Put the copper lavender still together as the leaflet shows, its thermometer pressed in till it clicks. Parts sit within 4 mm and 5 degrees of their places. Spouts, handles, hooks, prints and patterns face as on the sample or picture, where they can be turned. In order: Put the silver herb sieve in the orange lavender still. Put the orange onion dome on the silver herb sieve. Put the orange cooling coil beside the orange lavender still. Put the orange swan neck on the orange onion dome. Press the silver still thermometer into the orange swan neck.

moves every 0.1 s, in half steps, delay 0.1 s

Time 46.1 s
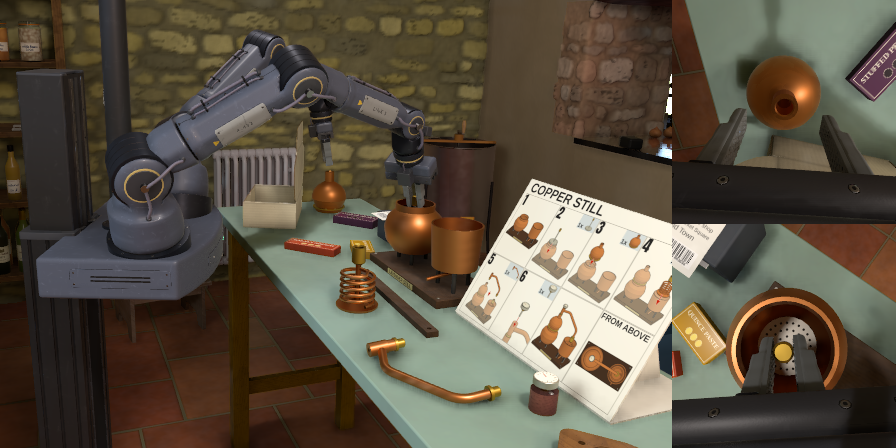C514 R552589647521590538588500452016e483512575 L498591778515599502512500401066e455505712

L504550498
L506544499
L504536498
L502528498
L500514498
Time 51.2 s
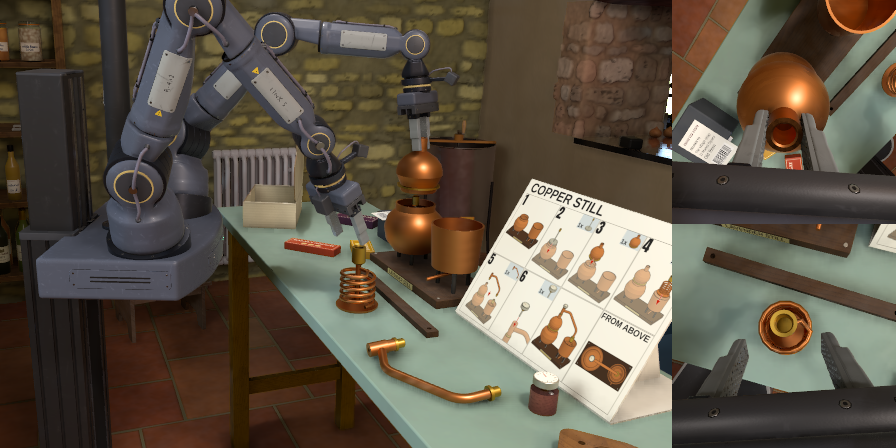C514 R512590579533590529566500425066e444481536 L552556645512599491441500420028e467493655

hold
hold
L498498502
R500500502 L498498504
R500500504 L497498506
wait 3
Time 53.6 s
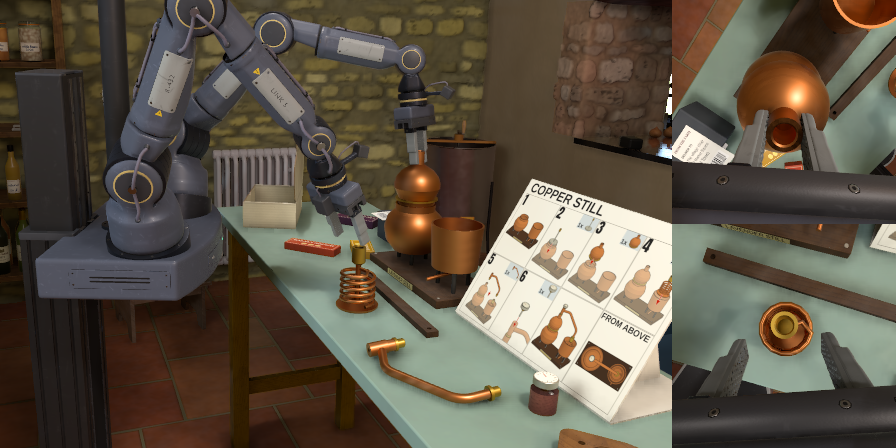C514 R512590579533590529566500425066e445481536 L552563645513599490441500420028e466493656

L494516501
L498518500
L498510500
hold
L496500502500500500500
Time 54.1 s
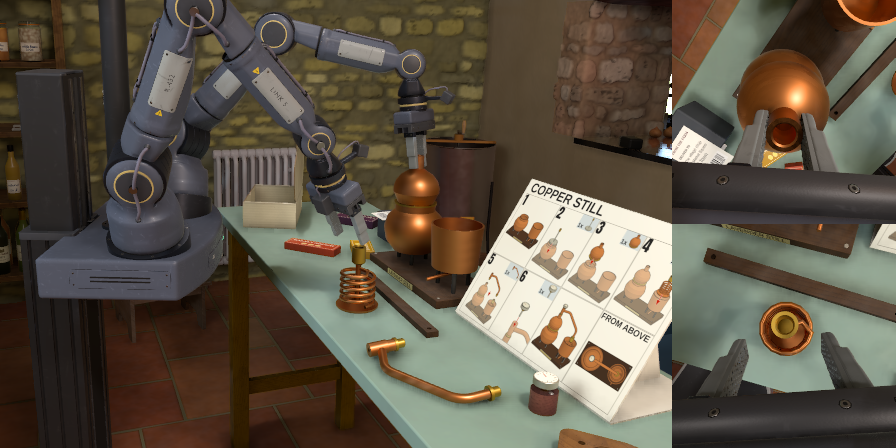C514 R512590579533590529566500425066e445481536 L551566645513599491441500420028e467493655

hold
R500502502 L498500502
R507520507
R515538513500500502500
R519546516
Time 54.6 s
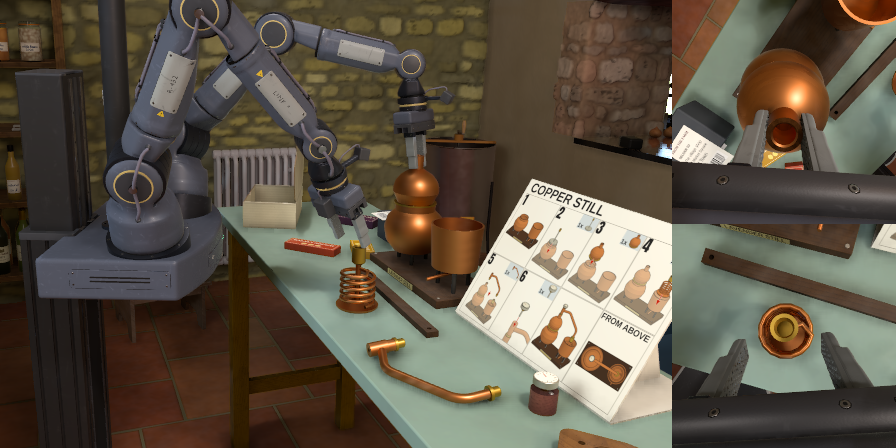C514 R514595581533590529566500425066e450483538 L551566645513599491441500420028e467493655

R515542513
R511534511
R507526511
R503514506
hold
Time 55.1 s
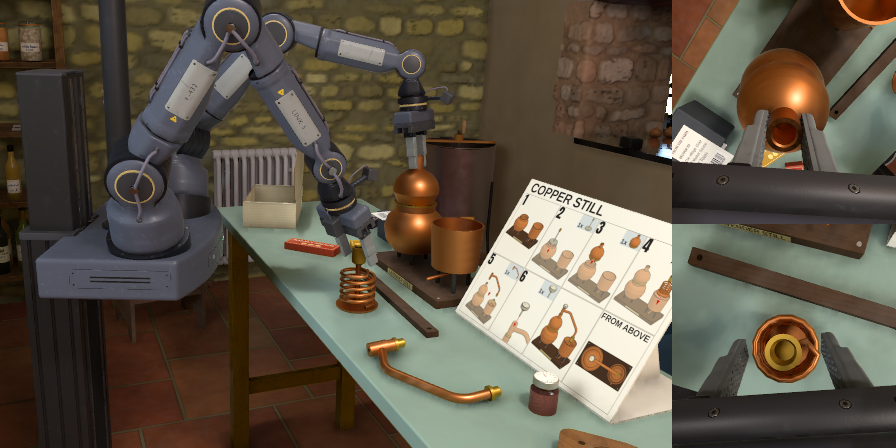C514 R517603583532590529566500425066e458487541 L551566645512599491441500420028e467493655

hold
R498498500500500500460
R498498500500500500460
R498498500500500500460
R498498502
hold
R498498502498500500460
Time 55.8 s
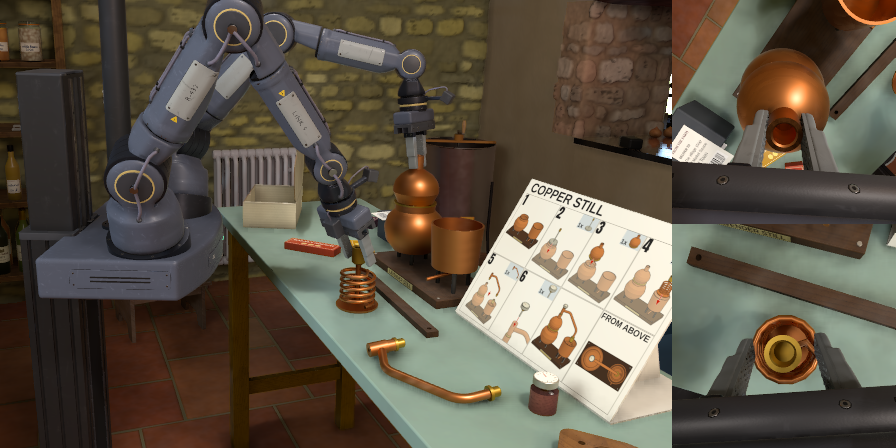C514 R517603583532590529566501425040e459487541 L551566645513599491441500420028e467493655

R498498500498500500461
hold
hold
hold
R498494500500500498500 L498502500500500500526
R498474500
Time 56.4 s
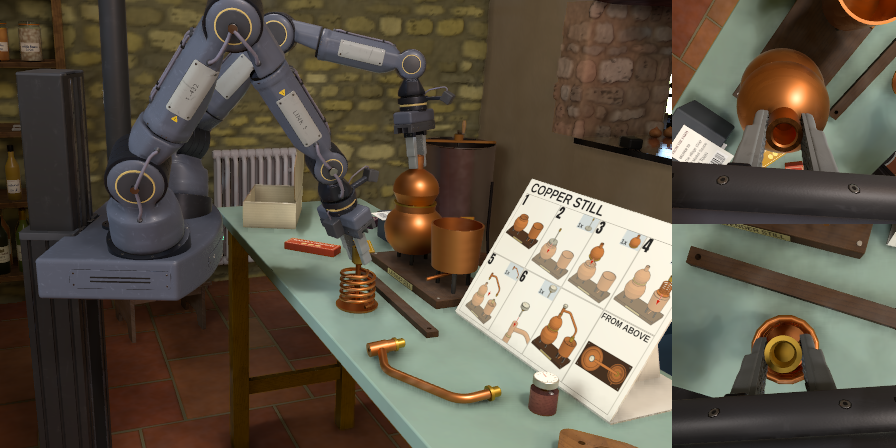C514 R517603583532590529566500425028e458487542 L551566645512599491441500420028e467493655

R500448502
R506422505
R513404507
R525396510
R535398513
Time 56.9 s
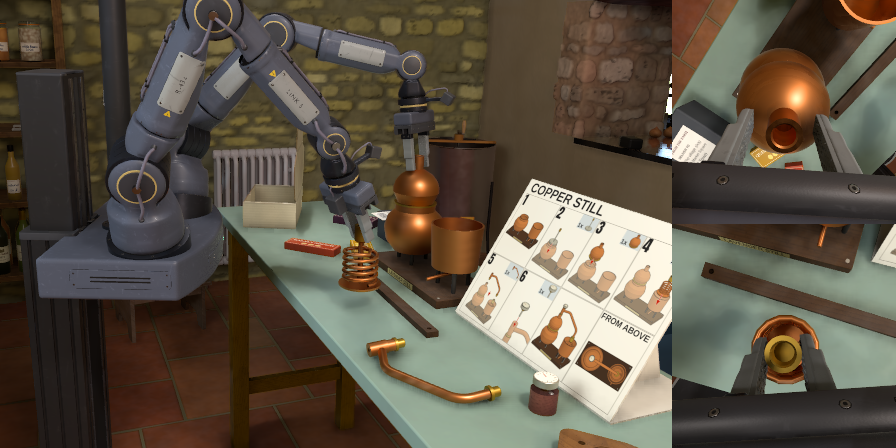C514 R519586584532590528566500425028e447480541 L551567645512599491441500420054e467493655

R545404516 L498498502
R552408521 L498494502
R558414524 L496474502
R566418524 L494452503
R570424527 L491430507
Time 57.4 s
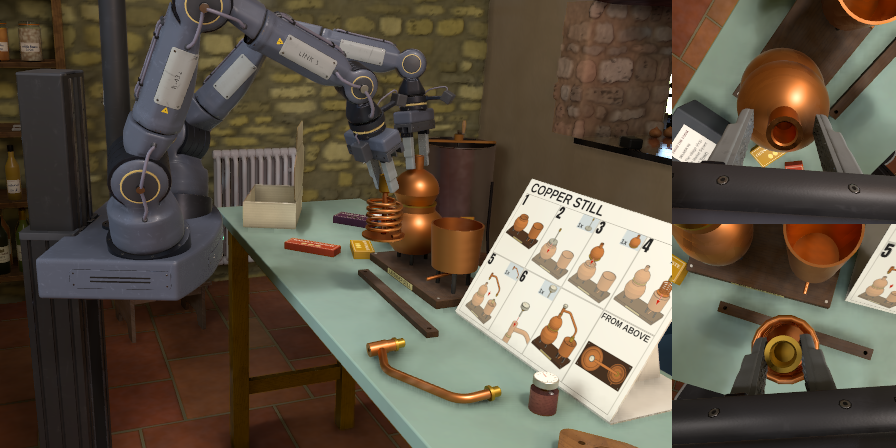C514 R533562589532590528566500425028e448480544 L551563645512599491441500420054e466492656

R574428529 L484428517
R581434532 L472460542
R585444532 L461508567
R591462533 L457546576
R591482533 L459564572
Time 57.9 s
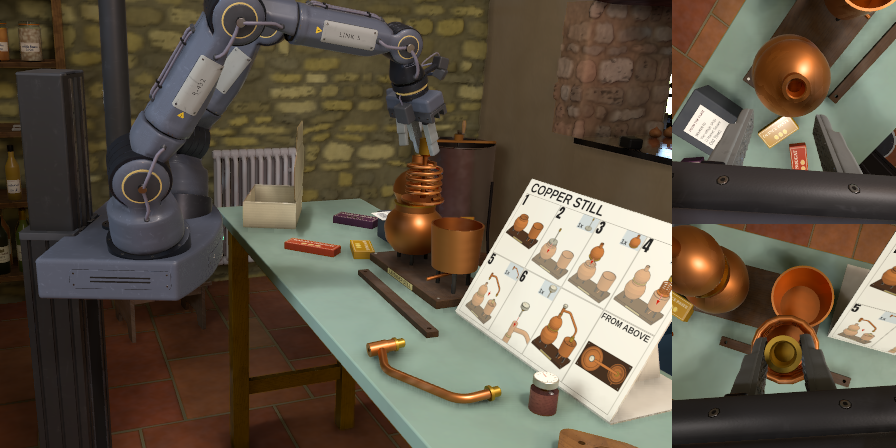C514 R554546597532590528566500425028e464488555 L545556656513599491441500420054e459486662

R576520527 L464570565
R558548520 L466568559
R531554509 L472552545
R510542501 L479536532
R498522498 L487518515
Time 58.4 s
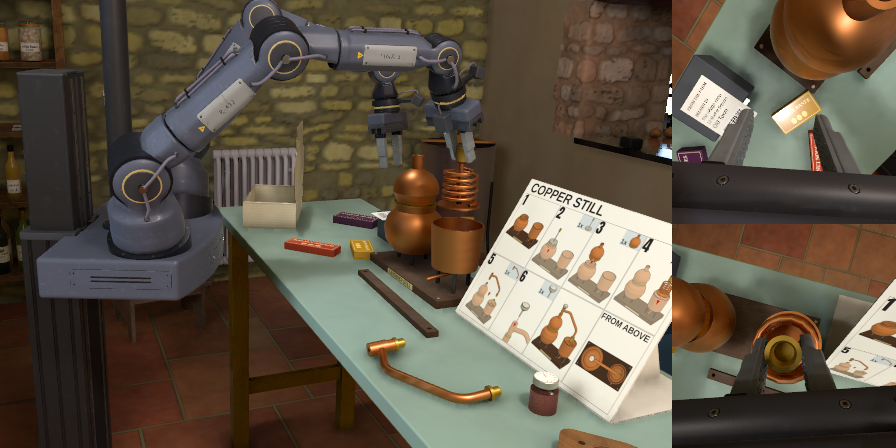C514 R570555603532590529566500425028e476499561 L537572671512599490441500420054e456485669

hold
hold
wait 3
R496494498
L498498498
hold
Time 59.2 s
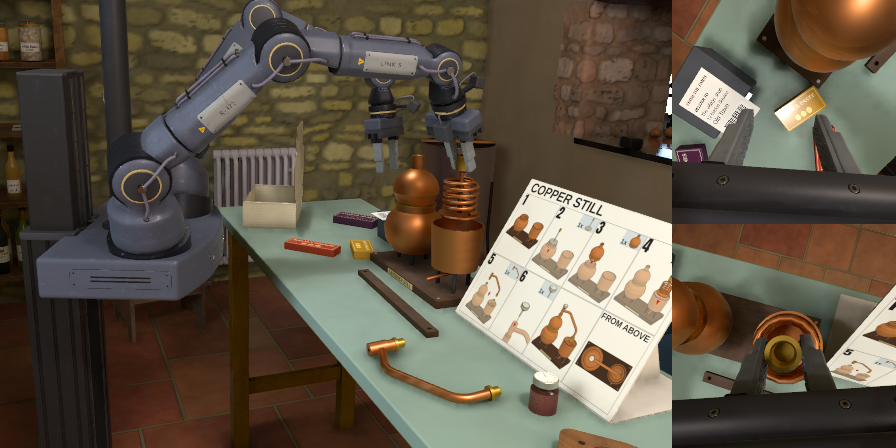C514 R570557602533590529566500425028e476499561 L536574672512599491441500420054e456485669

hold
hold
R494516499
R494536497502500498500
R496550498
R498554498
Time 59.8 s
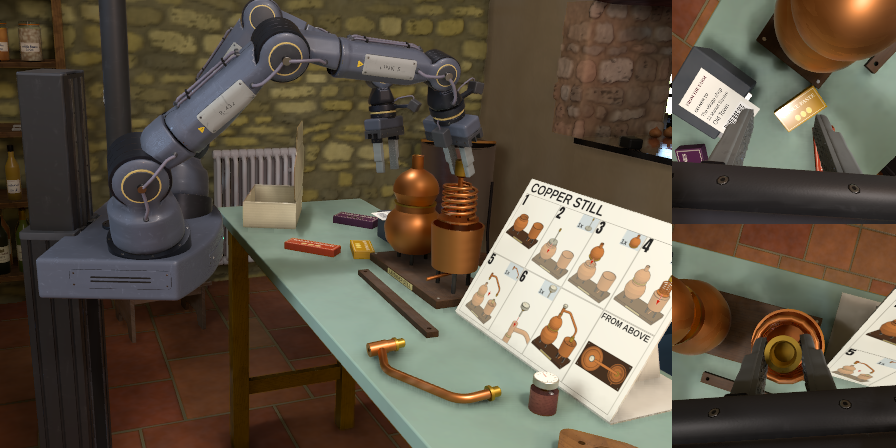C514 R570563602533590529566500425028e476500560 L536574672512599491441500420054e457485669

R498562500e519522494
R498562498
R496556500
R496546498
R496530500
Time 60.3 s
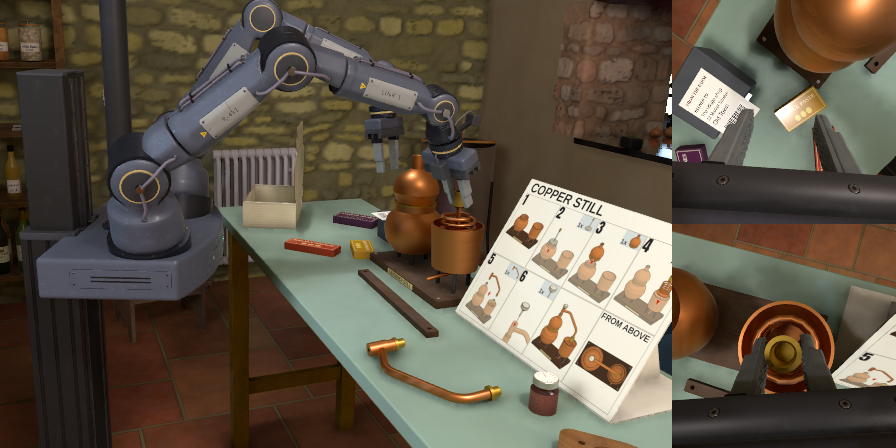C514 R570579602533590529566500425028e479504559 L536574672512599491441500420054e456485669

R496522500
R496516500
R498514498
hold
hold
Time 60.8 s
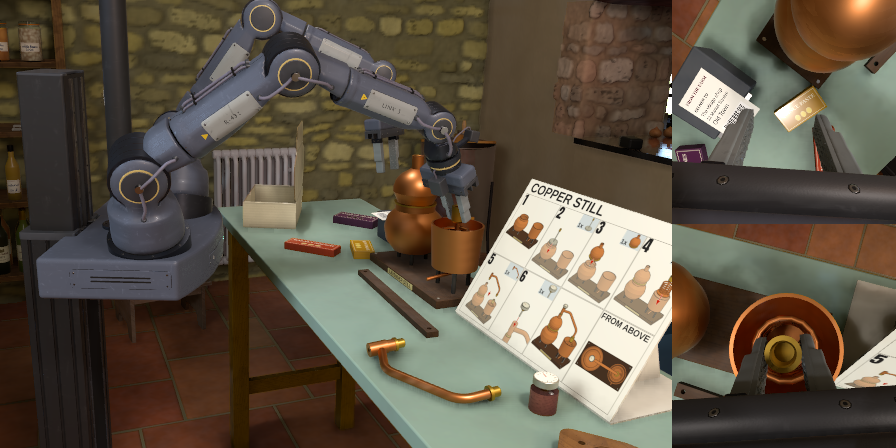C514 R570585602533590529566500425028e481506559 L536574672512599491441500420054e456485669

R496498500
hold
R498500500500500500526
hold
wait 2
R496500500
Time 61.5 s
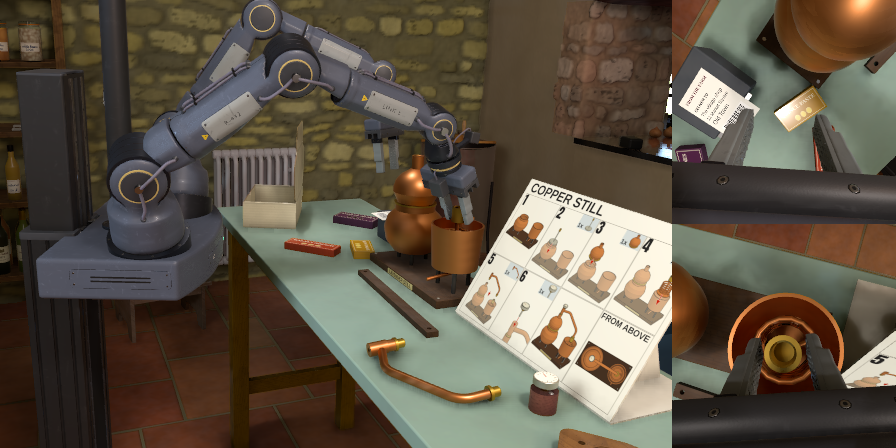C514 R570585602533590529566500425053e481506559 L536574672512599491441500420054e457485669

hold
R496494498
R494474495
R489454489500498500490
R481442472498496500500
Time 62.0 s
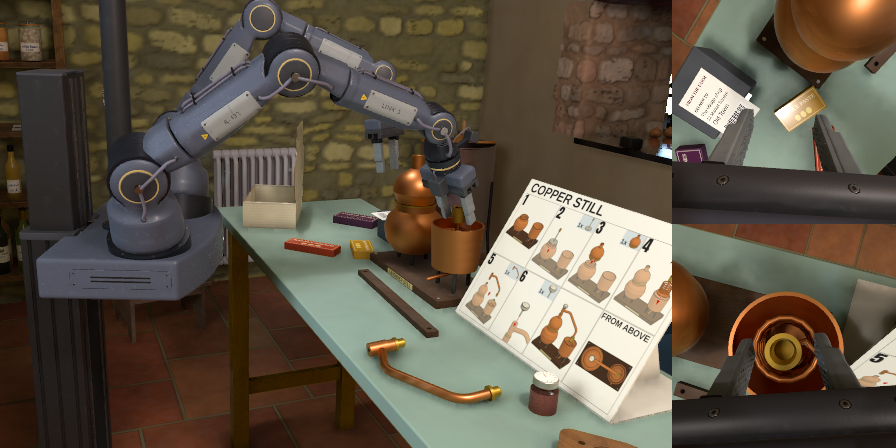C514 R569583602533590529566500425054e479503558 L536574672512599491441500420054e457485669

R474448453496492500500
R470472435488482501500
R469498425482474500500
R469512423480468500500
R471514427480468500500
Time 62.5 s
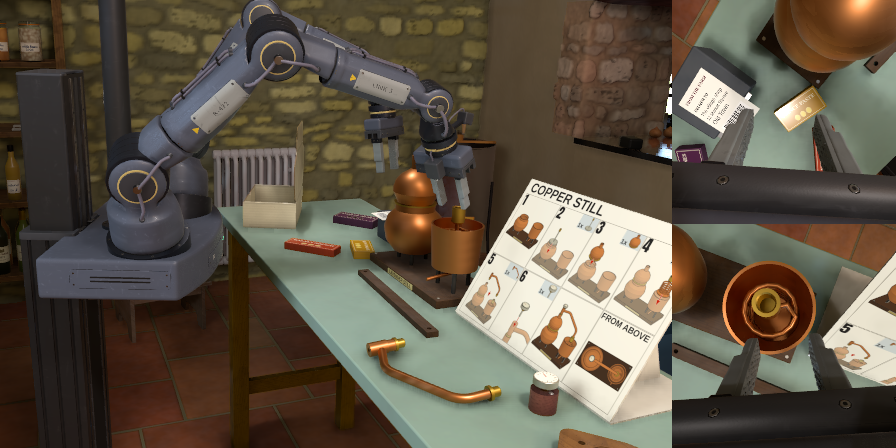C514 R563575587529592525576493436044e473497550 L536574672512599491441500420054e457485669

R473516429478466500500
R474518431478466500500
R476520431480468500500e497504470
R476520431480468500500e495504469
R474520431480468500500
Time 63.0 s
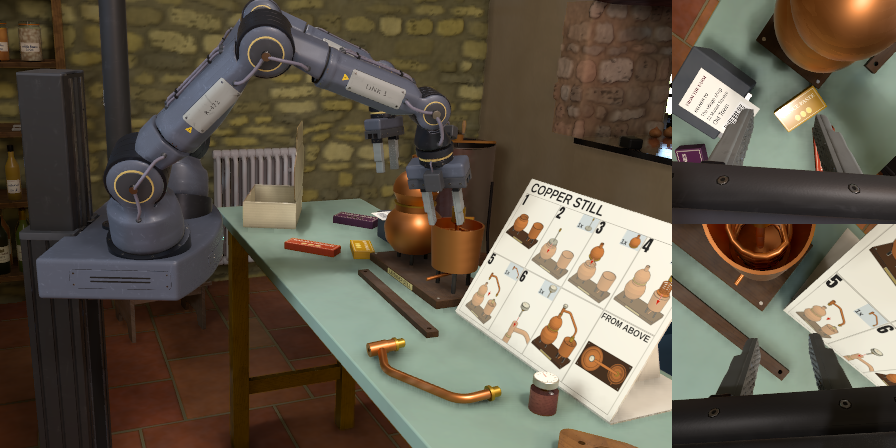C514 R556580569523596515592483464044e470497542 L536574672512599491441500420054e457485669

R476518433478468500500
R476520433478468500500
R476522433478468500500
R476522431480468500500
R476520431480468500500
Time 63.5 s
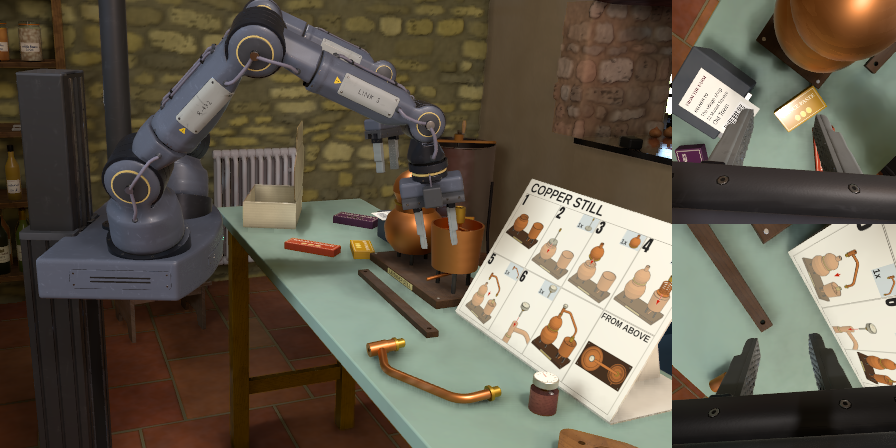C514 R551586551521598503598479496044e467496536 L536574672512599491441500420054e457485669

R478520432480468500500
R478522432478468500500
R478522434478468500500
R478522434480468500500
R480522434480468500500
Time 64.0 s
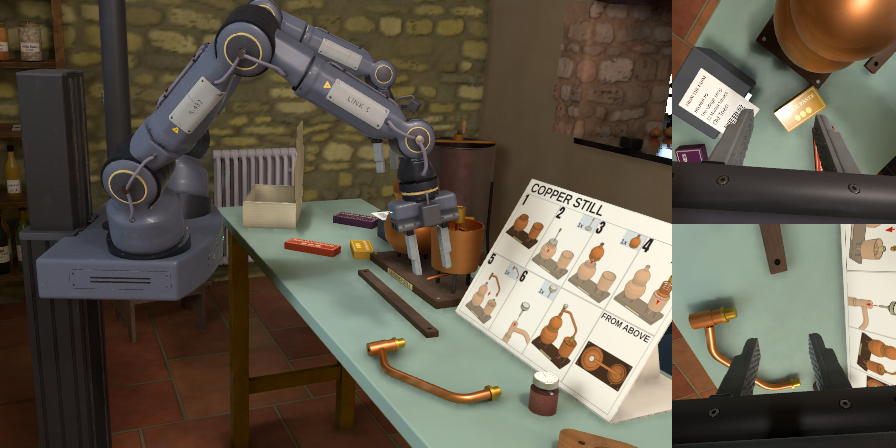C514 R545592533522597491594482529044e465495532 L536574672512599491441500420054e457485669

R480522434480468498500e492506475
R480524432478468498500e492506475
R482524434478468500500
R482524436478468500500
R482526434480468500500
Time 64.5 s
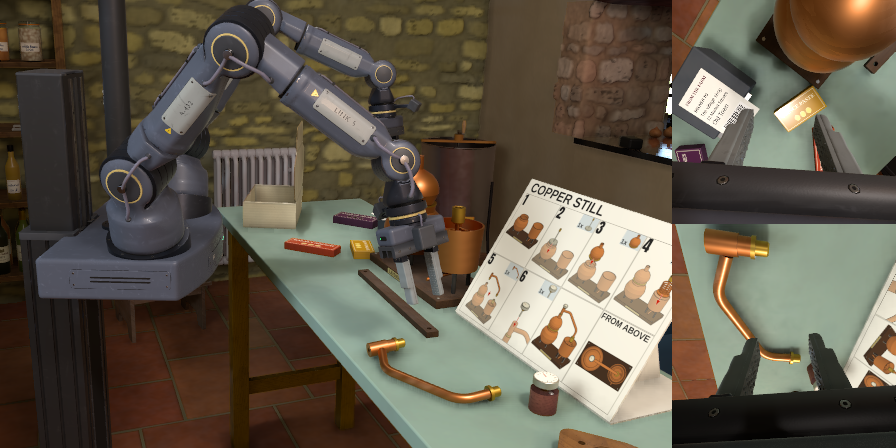C514 R541599515526594480581490558044e462496526 L536574672512599491441500420054e457485669

R484532432482470500500
R486538432484474500500
R491538445488482499500
R498534462492490499500
R502520484
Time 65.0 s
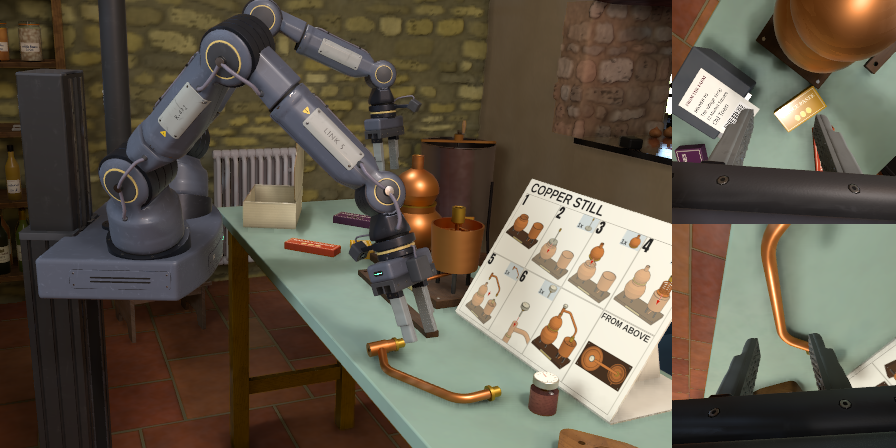C514 R538608499532591473566499575044e464501521 L536574672512599491441500420054e457485669

hold
hold
hold
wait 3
R500498502
hold
